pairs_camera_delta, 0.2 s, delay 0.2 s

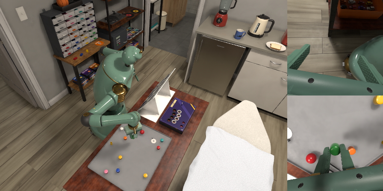R -73 288 1297, -4 71 71, -90 28 -32, 23. L -109 -145 2078, 43 87 23, -71 49 -51, 110. Base. Camera 1930, 3 -71 -71

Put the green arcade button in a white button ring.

R: position x=+83 y=-28 z=+3 rotation rx=+0.0 ry=+0.1 rz=-0.2 grip=-22 | L: position x=+0 y=+0 z=+0 | base forward=+0 left=+0 turn_left=+0.0
